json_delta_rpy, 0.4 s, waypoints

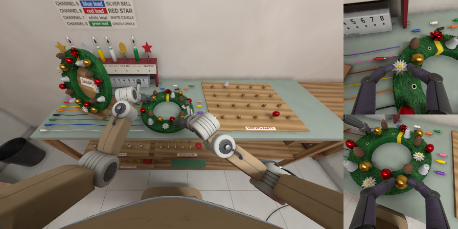R 457 -52 78, 67 21 -71, 30 -95 -1, 24, tips 0 -19 145, 0 22 146. L 620 161 66, 70 -8 -71, -12 -99 0, 28, tips 0 21 145, 0 -23 146. Base. Head 0 50. Camera 100 0 541, 64 0 -77, 0 -100 0

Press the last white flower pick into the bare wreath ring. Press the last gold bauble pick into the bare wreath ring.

{"right": {"position": {"x": 2.3, "y": 1.0, "z": 1.8}, "grip": 0.07, "thumb": {"thumb_x": 0.0, "thumb_y": 13.7, "thumb_z": -4.9}, "index": {"index_x": 0.0, "index_y": -23.0, "index_z": -9.0}}, "left": {"position": {"x": 0.3, "y": 0.1, "z": -1.8}, "grip": 0.10, "thumb": {"thumb_x": 0.0, "thumb_y": -32.2, "thumb_z": -16.3}, "index": {"index_x": 0.0, "index_y": 46.5, "index_z": -28.4}}, "base": {"forward": -0.1, "left": 0.1, "turn_left": 0.0}}
